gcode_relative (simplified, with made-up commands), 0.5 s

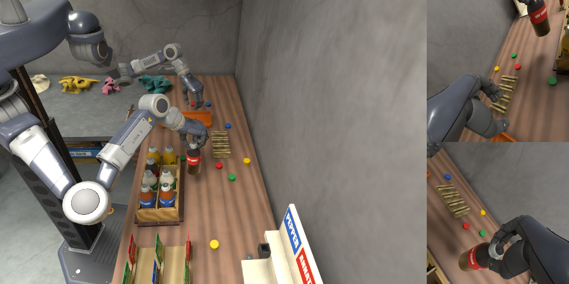R 499 27 235, 6 0 -100, 81 58 5, 21, tips 15 25 124, 24 61 125, 6 61 125, -10 42 56, -22 41 51. L 426 333 199, 0 0 -100, -86 50 0, 37, tips 15 -21 124, 24 -73 125, 6 -73 125, -10 -41 66, -22 -39 60. Base. Camera 636 -624 834, -8 75 -66, 99 14 4

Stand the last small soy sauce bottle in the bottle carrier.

T1 G91 G1 X-88.2 Y-10.1 Z22.6 A-0.7 B-0.9 C6.1 S6.2
T2 G91 G1 X-0.3 Y-0.3 Z0.2 A0.0 B0.0 C0.0 S37.2
